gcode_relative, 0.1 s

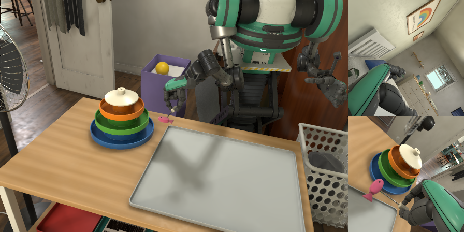R 359 -396 127, -9 4 -100, -42 -91 0, 1, tips 15 35 124, 16 58 125, 6 45 63, -10 42 57, -22 42 51. L 411 87 259, 46 -87 17, -88 -47 -4, 96, tips 15 12 123, 21 -106 124, 4 -106 125, -13 -107 122, -28 -104 102. Base. Camera 1243 -466 655, -84 7 -54, 4 100 7

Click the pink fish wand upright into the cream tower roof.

T1 G91 G1 X-1.6 Y-7.2 Z18.6 A-1.7 B-2.6 C-0.4 S0.0
